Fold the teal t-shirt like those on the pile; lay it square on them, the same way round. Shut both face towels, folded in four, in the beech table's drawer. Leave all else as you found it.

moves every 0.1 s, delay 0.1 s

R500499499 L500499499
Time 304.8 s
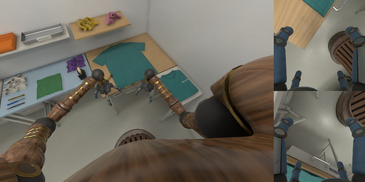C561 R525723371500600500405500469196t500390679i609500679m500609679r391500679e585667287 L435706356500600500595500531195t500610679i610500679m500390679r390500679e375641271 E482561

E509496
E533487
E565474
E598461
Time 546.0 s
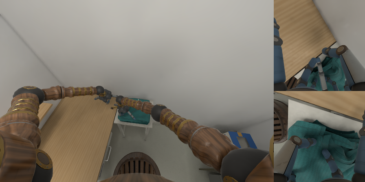C552 R466763378504600505560493580034t500474679i646500658m500527679r356500659e536643318 L423734406502594534494466594030t500525679i644500660m500475679r354500657e369602320 E500552

R499499494
R499499494
R499500494t500498501
R499500493
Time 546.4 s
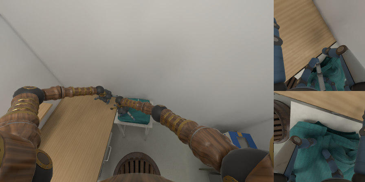C552 R465763377504600505560493580034t500474678i646500658m500527679r356500659e537644317 L423734406502594534494466594030t500525679i644500660m500475679r354500657e369602320 E500552

R498499493
R498499493
R498499493
R499499494m501499501
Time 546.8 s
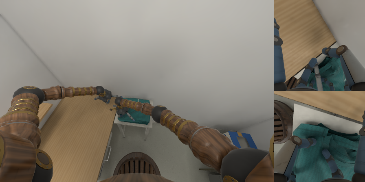C552 R464763374504600505560493580034t500474679i646500658m500527679r356500659e537644317 L423734406502594534494466594030t500525679i644500660m500475679r354500657e369602320 E500552

R499499494
R499499494
R499499494t500498501e495497502
R499499494m500499499
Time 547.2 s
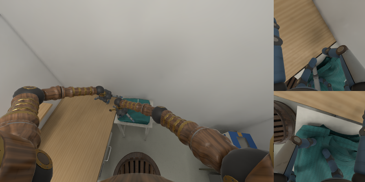C552 R463763372504600505560493580034t500474679i646500658m501527680r356500659e538645316 L423734406502594534494466594030t500525679i644500660m500475679r354500657e369602320 E500552

R499499495
R499500494m499500499
R500499495m499500499
hold
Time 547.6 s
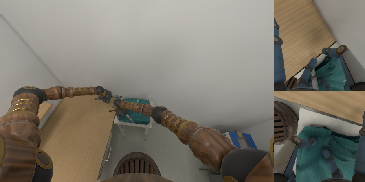C552 R462763370504600505560493580033t500474679i646500658m501527679r356500659e538645316 L423734406502594534494466594030t500525679i644500660m500475679r354500657e369602320 E500552

R501499498
hold
Rt500497501
Rm499500500
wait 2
Rt500498501
R501495498
R501487498
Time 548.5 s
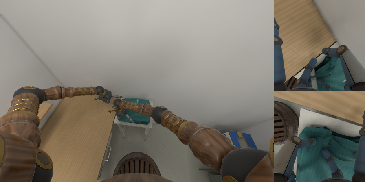C552 R462763370504600505560493580034t500473679i646500658m500526678r356500659e538645316 L423734406502594534494466594030t500525679i644500660m500475679r354500657e369602320 E500552

R501480498
R502477498m501500501
R502478498500500500500t500501500
R501482498500498500500t500502499m501500500
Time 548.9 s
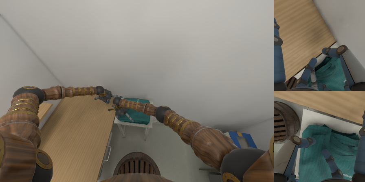C552 R462755370504600506560493580036t500471680i646500658m500527679r356500659e543646317 L423734406502594534494466594030t500525679i644500660m500475679r354500657e369602320 E500552

R502485496501497500500e506496506
R504486495501496499500
R505485494501495499500
R507486492501495500500
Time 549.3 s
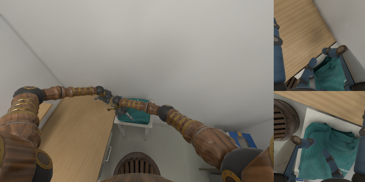C552 R463748368504600507555492583034t500473679i646500658m500526679r356500659e548645318 L423734406502594534494466594030t500525679i644500660m500475679r354500657e369602320 E500552

R510487490501495500500
R512487488501495499500
R514487486501495499500
R517487484501495499500
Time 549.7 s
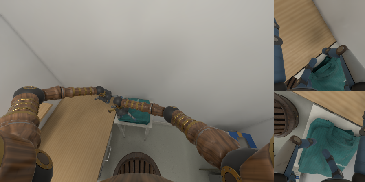C552 R466742364504599510548490587034t500473679i646500658m500526679r356500659e556647317 L423734406502594534494466594030t500525679i644500660m500475679r354500657e369602320 E500552

R519488483501494499500e524504496
R521489481501494500500e525503495
R523490479501495499500e526504492
R525491477500495499500e526505490
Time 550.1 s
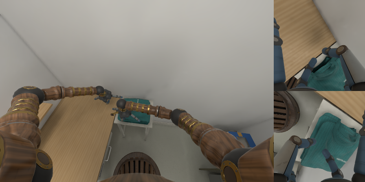C552 R475737357503599512541487591034t500473679i646500658m500526679r356500659e568650314 L422734406502594534494466594030t500525679i644500660m500475679r354500657e369602320 E500552

R527493476500495499500e528505489
R528493476501495499500e529503489
R528494475501495499500e529501489
R530495475501495499500e530499489
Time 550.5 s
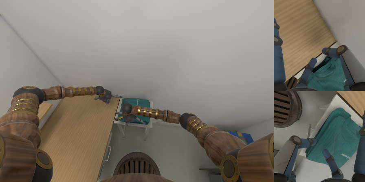C552 R486734347502599515533486593034t500473679i646500658m500526679r356500659e582652308 L422734406502594534494466594030t500525679i644500660m500475679r354500657e369602320 E500552

R530496475500495499500e530497490
R530497475500496499500e529496491
R529498475500496499500e528494492
R529498475500496499500e528492493
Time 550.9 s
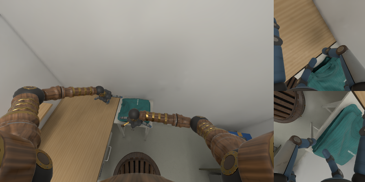C552 R498732336501599516526484595034t500473679i646500658m500526679r356500659e597652303 L422734406502594534494466594030t500525679i644500660m500475679r354500657e368602320 E500552

R528498476500496499500
R527499477500497499500
R521500482500498499500
R511500491
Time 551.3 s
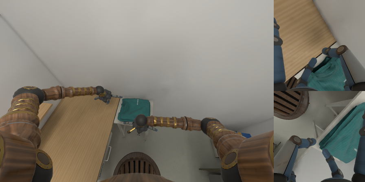C552 R509731326501598517521483596034t500473679i646500658m500526679r356500659e610648299 L422734406502594534494466594030t500525679i644500660m500475679r354500657e368602320 E500552

hold
hold
hold
hold
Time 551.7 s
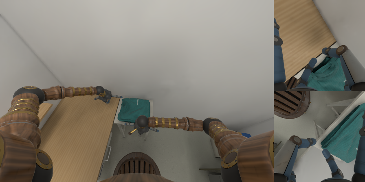C552 R511732325502599517520483596034t500473679i646500658m500526679r356500659e612647298 L422734406502594534494466594030t500525679i644500660m500475679r354500657e368602320 E500552

R508494506503499499500t500499500m500501500 L505490492502500501500t500501500
R515487514506497499500m500502500 L508481486504500501500t500502500m500498500
R519483518508497499500 L510475483506500501500
R521482520508497499500t500498500m500502500 L511474481506500501500t500502500m500498500
